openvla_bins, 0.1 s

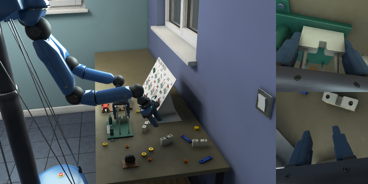R 107 166 1457, 51 77 39, -46 63 -63, 38. L -101 154 1642, 9 100 0, 99 -9 13, 74. Base. Camera 868, -3 -91 -42

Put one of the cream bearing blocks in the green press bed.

128 128 128 128 128 128 104 128 128 128 128 128 128 241 128 128 128
